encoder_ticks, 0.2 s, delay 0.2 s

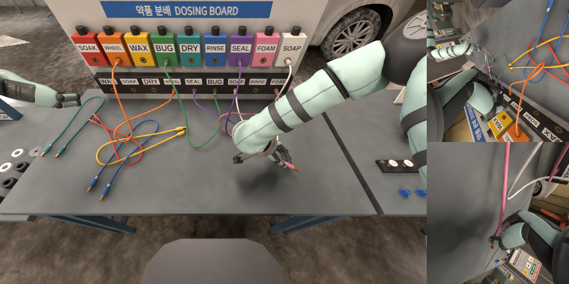R joints 115 37 -125 114 124 -110 132, 392 -229 876, -51 -62 -60, 86 -44 -27, 6, tips 15 35 103, 15 53 93, 4 54 106. L joints 20 75 20 116 127 -88 -68, 475 349 1075, 80 1 -60, 18 95 27, 0, tips 15 -31 91, 15 -48 92, 5 -37 63. Torso joints 215. Base. Head 0 45. Camera 157 2 1327, 58 0 -81, 0 -100 0
3362,2466,627,3340,3455,796,3546,6,15,35,103,15,53,93,4,54,106,2274,2901,2271,3366,3499,1046,1276,0,15,-31,91,15,-48,92,5,-37,63,215,0,0,2048,2048,2560

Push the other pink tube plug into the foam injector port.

3427,2548,686,3368,3416,737,3399,0,18,64,86,16,45,90,5,43,102,2273,2901,2271,3367,3499,1046,1276,0,14,-31,91,15,-48,92,5,-37,63,214,0,0,2048,2048,2560
